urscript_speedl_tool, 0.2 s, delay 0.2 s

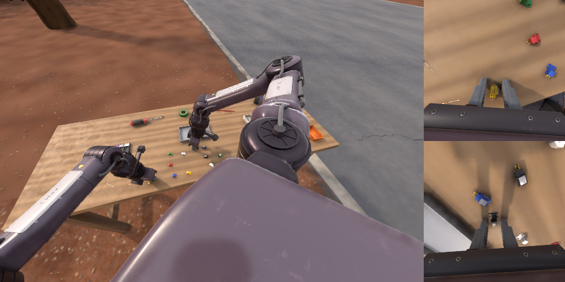R -91 630 446, -20 98 5, -27 0 -96, 23. L -285 629 265, 3 98 20, 98 0 -18, 28. Camera 1446, 0 79 61, 100 0 0

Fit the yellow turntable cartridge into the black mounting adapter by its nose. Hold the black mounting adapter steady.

speedl(in_tool([-0.007, 0.001, -0.001, 0.00, 0.05, -0.05]), a=5) # right
rq_move(255) # right
speedl(in_tool([-0.002, 0.004, 0.000, 0.00, 0.00, 0.00]), a=5) # left
rq_move(255) # left
